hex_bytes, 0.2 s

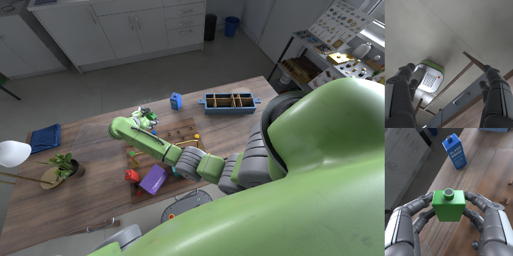R -233 664 457, 17 69 71, 71 41 -57, 52, tips 19 -33 146, 18 34 146, -18 34 146, -18 -34 146. L -532 648 -337, 0 100 0, -84 0 55, 126, tips 18 74 147, 18 -74 147, -18 -74 147, -18 74 147. Base. Head -30 60. Camera 772, 0 87 50, 100 0 0

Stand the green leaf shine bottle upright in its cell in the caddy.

82A7C583680A8B664FB5B800800800800800800800800800800800800800800800800800800000800800800800800800800800800800800800800800800800800
